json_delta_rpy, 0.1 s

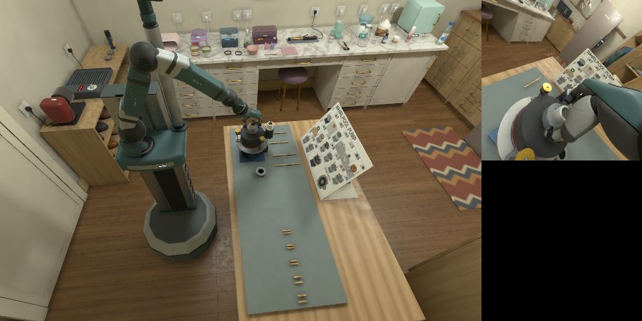R -22 542 1090, 0 0 -100, -12 99 0, 35, tips 17 12 124, 13 79 126, 6 45 69. Base. Camera 852 393 1921, -62 6 -78, 11 99 0

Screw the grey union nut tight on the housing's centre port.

{"arm": {"position": {"x": -0.4, "y": 0.3, "z": -0.5}, "grip": 0.41, "thumb": {"thumb_x": -7.6, "thumb_y": 0.3, "thumb_z": -0.2}, "index": {"index_x": 8.0, "index_y": -0.8, "index_z": 0.1}}}
